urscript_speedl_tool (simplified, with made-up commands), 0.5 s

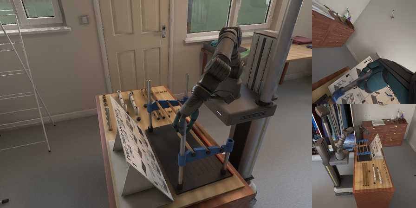R 85 405 504, -11 99 -8, -84 -13 -53, 9, tips 14 31 103, 19 52 103, 3 52 101. Base. Camera 704, -1 51 86, 100 2 0

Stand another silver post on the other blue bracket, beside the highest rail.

speedl(in_tool([0.000, 0.000, 0.009, 0.00, 0.00, 0.00]), a=5)
rq_move(255)
set_thumb([0.000, -0.008, 0.004])
set_index([0.001, 0.004, 0.002])
set_middle([-0.001, 0.003, 0.002])
set_base([0.000, 0.000, 0.000])
